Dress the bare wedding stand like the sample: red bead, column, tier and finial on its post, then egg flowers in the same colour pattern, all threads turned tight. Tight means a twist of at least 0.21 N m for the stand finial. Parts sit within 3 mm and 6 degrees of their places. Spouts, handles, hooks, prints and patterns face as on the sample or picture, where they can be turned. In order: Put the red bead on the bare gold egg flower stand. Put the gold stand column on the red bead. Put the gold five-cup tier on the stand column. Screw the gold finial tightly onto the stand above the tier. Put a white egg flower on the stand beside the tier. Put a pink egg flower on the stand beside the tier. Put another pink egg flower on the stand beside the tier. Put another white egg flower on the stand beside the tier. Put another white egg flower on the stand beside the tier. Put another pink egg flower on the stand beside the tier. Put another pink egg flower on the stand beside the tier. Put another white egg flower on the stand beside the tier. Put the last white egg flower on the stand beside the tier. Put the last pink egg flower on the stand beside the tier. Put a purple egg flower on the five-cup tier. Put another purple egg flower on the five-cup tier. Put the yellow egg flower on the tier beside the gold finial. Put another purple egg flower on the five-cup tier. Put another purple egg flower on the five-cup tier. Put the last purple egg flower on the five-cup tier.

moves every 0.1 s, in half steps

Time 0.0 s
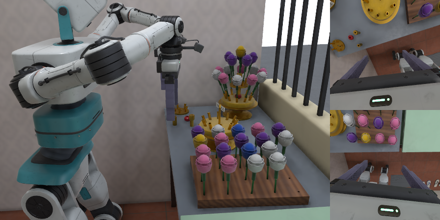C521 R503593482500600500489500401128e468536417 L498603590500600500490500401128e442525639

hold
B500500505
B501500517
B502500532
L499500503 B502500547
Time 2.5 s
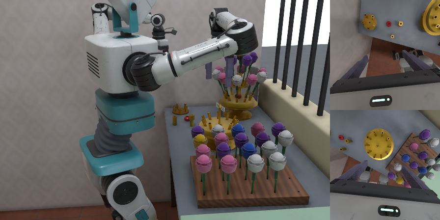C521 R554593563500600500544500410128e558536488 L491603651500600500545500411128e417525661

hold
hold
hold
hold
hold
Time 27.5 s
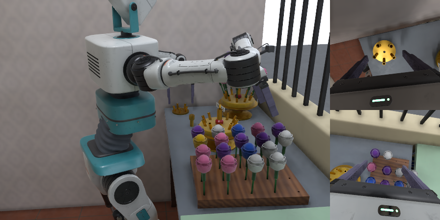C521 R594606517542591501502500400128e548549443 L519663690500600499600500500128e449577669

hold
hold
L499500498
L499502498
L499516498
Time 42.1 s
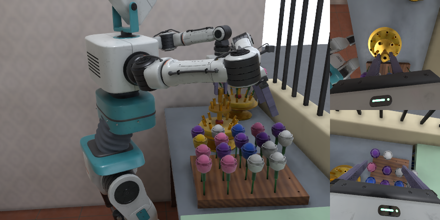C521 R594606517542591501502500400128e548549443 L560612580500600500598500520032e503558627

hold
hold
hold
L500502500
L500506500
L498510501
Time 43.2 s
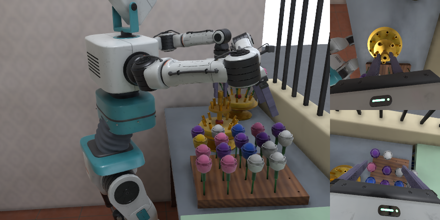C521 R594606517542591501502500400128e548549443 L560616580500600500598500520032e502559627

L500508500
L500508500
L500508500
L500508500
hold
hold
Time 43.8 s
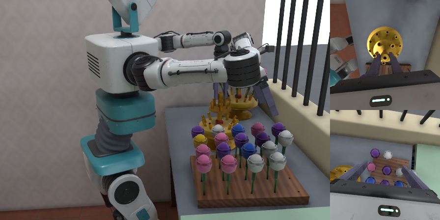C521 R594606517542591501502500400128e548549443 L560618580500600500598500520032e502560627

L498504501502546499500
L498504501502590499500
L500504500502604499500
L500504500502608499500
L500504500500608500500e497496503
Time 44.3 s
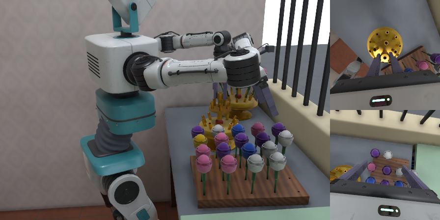C521 R594606517542591501502500400128e548549443 L559618580500600500586500449032e502561627

L502504499500608500500
L502504499502608499500
L504504498502608499500
Re500502500 L504504498500608500500e500496500
L503504497500606500500
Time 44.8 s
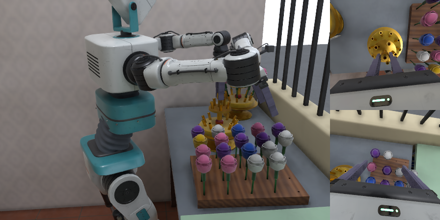C521 R594606517542591501502500400128e548549443 L559618581500600500502500400032e502560628

L505504496500606500500
L505504496500608500500
L504504494502608499500
L504504494502608499500e501498497
L503504492499608498500
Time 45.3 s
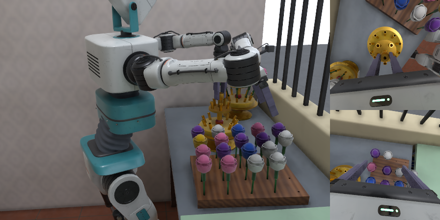C521 R594606517542591501502500400128e549549443 L559618581500600500422500437032e502560628

L503502492499608498500
Re498500501 L500502491500610500500e500498500
L500502491500610500500e498496501
L500502491500608500500
L498502492500608500500
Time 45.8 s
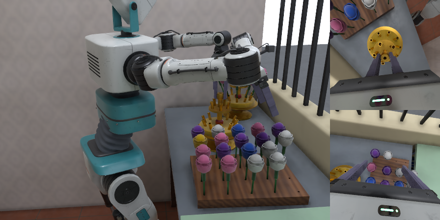C521 R594606517542591501502500400128e548548443 L560618581500600501409500542032e502559628

L498502492498608501500
Re500502500 L497502493498608501500e500498500
L497502493500608500500e500496500
L497502493501608502500
L495502494501608502500
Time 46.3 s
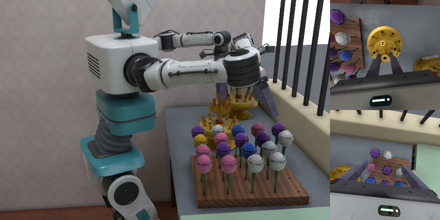C521 R594606517542591501502500400128e548549443 L560618581501600500488500599032e502559628

L496502495501602502511
L496502495501564502500
hold
hold
hold
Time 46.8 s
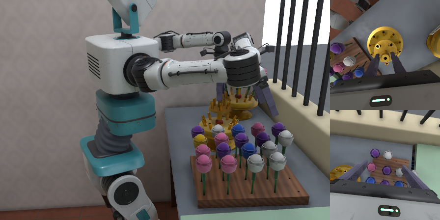C521 R594606517542591501502500400128e548549443 L560618580500600500535500594043e502560628

hold
L500500500500494500500e497492503
L500500500500458500500e500492500
L501500502500418500500
L500502500500400500500
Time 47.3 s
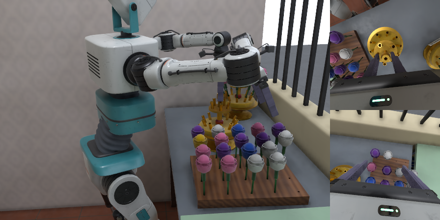C521 R594606517542591501502500400128e548549443 L560618580500600500504500600043e502559628

L500500500500398500500
L500500500498398501500e500498500
L500500500497396499500
L500500500500396500500
L500500500500398500500
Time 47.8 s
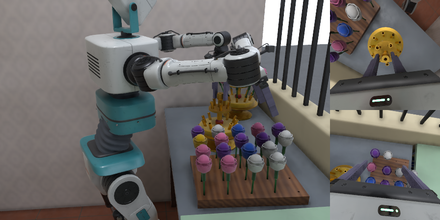C521 R594606517542591501502500400128e548549443 L560618580500600500419500558043e502560628

L500500500500398500500e500496500
L498500501500398500500
L500500500500396500500
L500502500498396501500
L500500500498398501500e500496500
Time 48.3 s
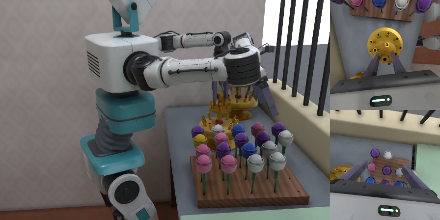C521 R594606517542591501502500400128e548548443 L560618580500600500406500465043e502560628

L500500500500398500500
L500498500500398500500
L499500498500398500500
L500500500500396500500
Re500502500 L500500500499396498500e499498503
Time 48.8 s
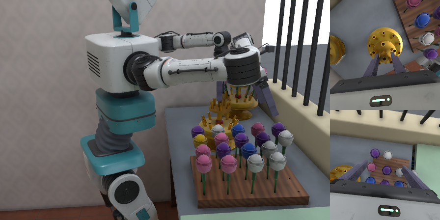C521 R594606517542591501502500400128e548548443 L560618580500600500478500403043e502560627

L500500500497398499500
L500500500498398501500
L500500500498398501500e500502500
L500500500500398500500
L500500500500396500500
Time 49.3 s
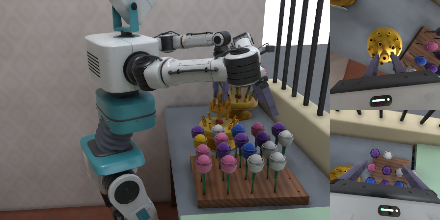C521 R594606517542591501502500400128e548548443 L560618580500600500569500427043e502561628

Re500502500 L500500500500396500500e500498500
L500500500500398500500
L500500500497398499500
L500500500497398499500e497502503
L500500500500404500500
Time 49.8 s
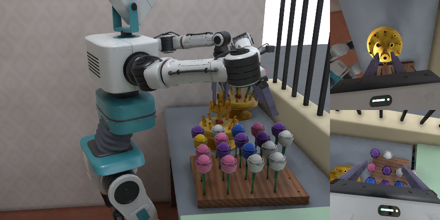C521 R594606517542591501502500400128e548549443 L560618580500600500600500507043e502561628

L500500500500440500500
hold
L500500500500498500500
L500500500500500500478
hold
hold
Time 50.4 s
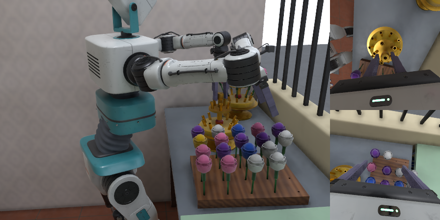C521 R594606517542591501502500400128e548549443 L560618580500600500590500543043e502561628

hold
hold
hold
hold
hold
L497500499500544500500
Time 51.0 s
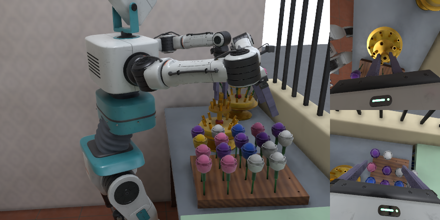C521 R594606517542591501502500400128e548549443 L560618580501600500592500538031e502561628

L497500499500588500500
L497500499503602501500e501494497
L500500500502604499500
L500500500500604500500
L500500500500602500500
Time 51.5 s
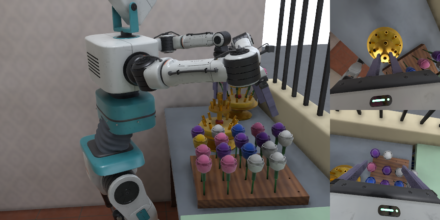C521 R594606517542591501502500400128e548549443 L560618580500600500584500445031e502561628

L502500499502602499500e498494501
L502500499502604499500
L502500499500604500500
L503500497500604500500
L503500497500602500500e498494501
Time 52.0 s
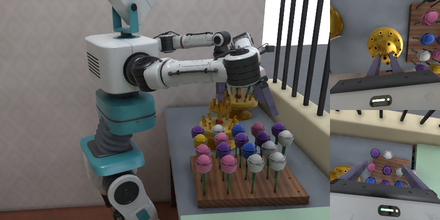C521 R594606517542591501502500400128e548549443 L559618581500600500510500401031e502561628

L503500497500602500500
L503500497500604500500
L502500495500604500500
L502500495502604499500
L502500495502604499500e501494497
